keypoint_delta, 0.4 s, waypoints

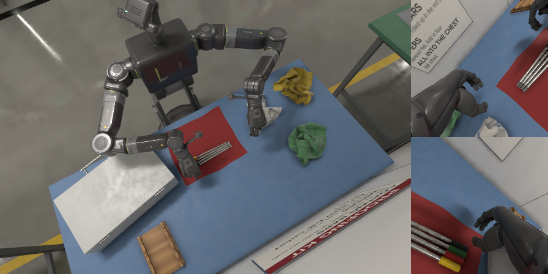R -122 1096 276, 0 100 0, 47 0 -88, 21, tips 15 29 124, 24 65 125, 6 64 125, -9 40 66, -21 39 60. L 153 1021 460, 0 100 -1, -17 1 99, 38, tips 15 -22 124, 24 -76 126, 6 -75 125, -10 -40 66, -22 -39 59. Base. Camera 2019, -6 92 38, 100 6 0

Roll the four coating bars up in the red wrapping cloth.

R502508498502500496498500504t500500500i500501500m500500500r500501500l500500500 L485525480504500475496500525t500488498i500512499m500511499r500500500l500500500 B500500500
